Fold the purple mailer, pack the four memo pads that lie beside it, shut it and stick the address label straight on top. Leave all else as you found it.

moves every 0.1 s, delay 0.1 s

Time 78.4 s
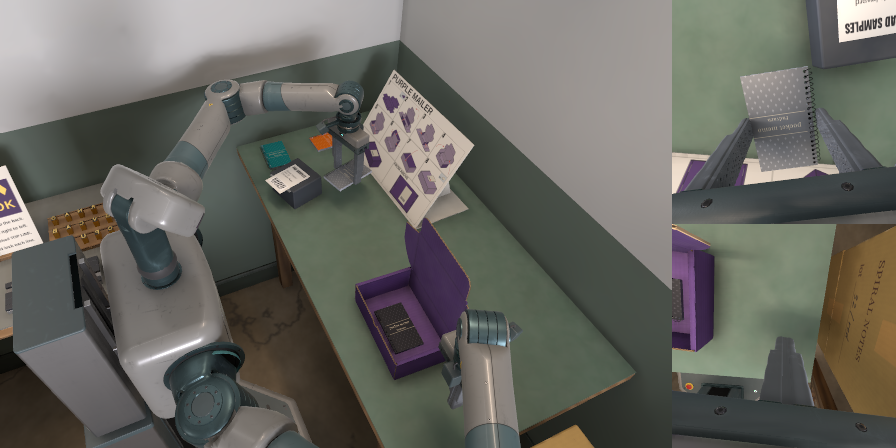C548 R559745354500600500536500407000e542684270 L508755532500600500433499574079e423697542

L517493428499473500500e536495490
L517494427499473500500
L517494427499473500500
L516494427500473500500
L514495427500473500500
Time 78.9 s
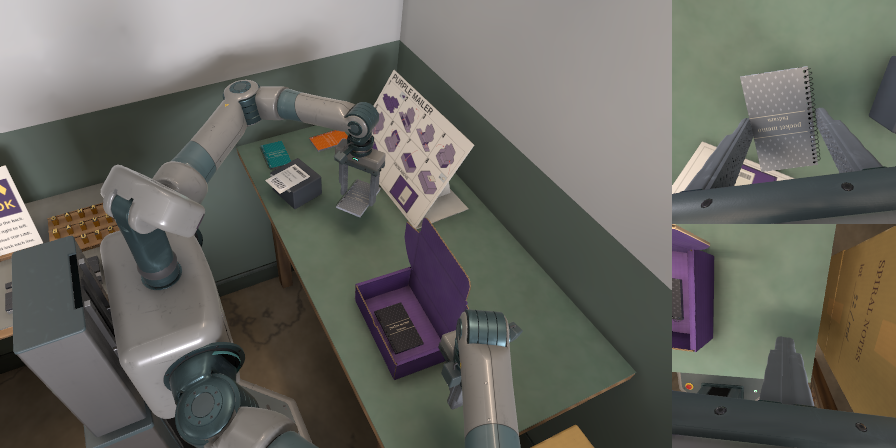C548 R559745354500600500536500407000e542684270 L515753505499600500411499546079e436695539

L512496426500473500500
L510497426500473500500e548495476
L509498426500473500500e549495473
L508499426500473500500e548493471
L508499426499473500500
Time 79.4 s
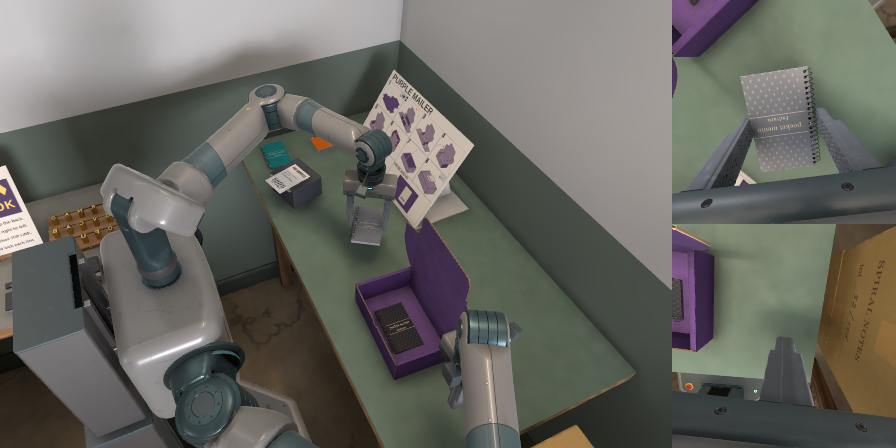C548 R559745354500600500536500407000e542684270 L520752477499600501401499511079e454693531

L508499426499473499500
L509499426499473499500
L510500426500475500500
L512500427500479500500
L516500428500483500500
